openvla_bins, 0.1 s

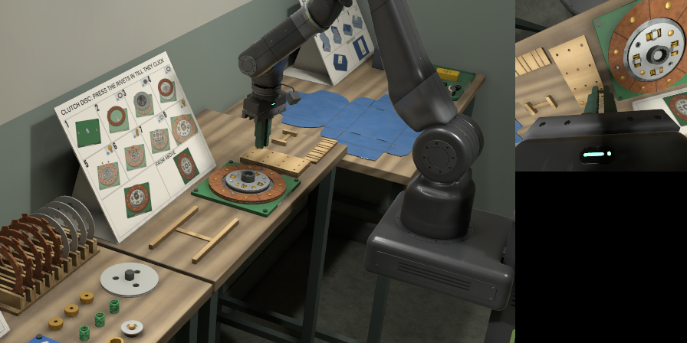R 11 -71 2069, -7 89 46, -64 31 -70, 8. Base. Camera 939, 7 -89 -45

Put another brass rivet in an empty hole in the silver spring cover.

121 133 116 126 140 134 0 128 128 128
